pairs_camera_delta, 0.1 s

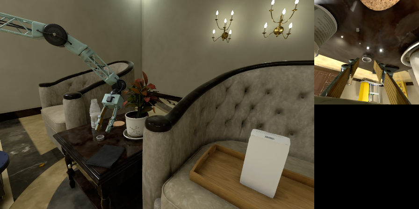R -349 153 928, -17 87 -47, 97 8 -21, 62. Base. Camera 940, 2 -96 -28

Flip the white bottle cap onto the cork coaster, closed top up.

position x=-3 y=+17 z=-9 grip=-2 | base forward=+0 left=+0 turn_left=+0.0
